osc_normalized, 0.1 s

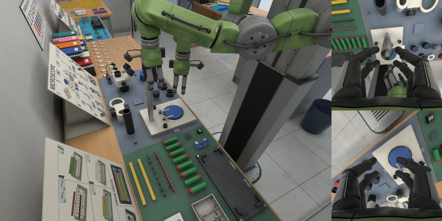R 319 -140 129, 2 0 -100, 55 84 1, 42, tips 19 -29 147, 18 29 147, -18 29 146, -18 -29 147. L 462 -102 223, -1 0 -100, -11 -99 0, 33, tips 19 25 147, 18 -24 146, -18 -24 146, -18 24 147. Base. Camera 649 419 614, -30 -65 -70, -91 42 0

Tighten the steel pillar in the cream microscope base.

[0.000, 0.000, 0.000, 0.000, 0.000, 0.000, 0.33, 0.000, 0.000, 0.000, 0.000, 0.000, 0.000, 0.000, 0.000, 0.000, 0.000, 0.000, 0.000, 0.001, -0.023, 0.004, 0.003, 0.001, 0.276, 0.48, 0.000, 0.000, 0.000, 0.000, 0.000, 0.000, 0.000, 0.000, 0.000, 0.000, 0.000, 0.000, 0.000, 0.000, 0.000]
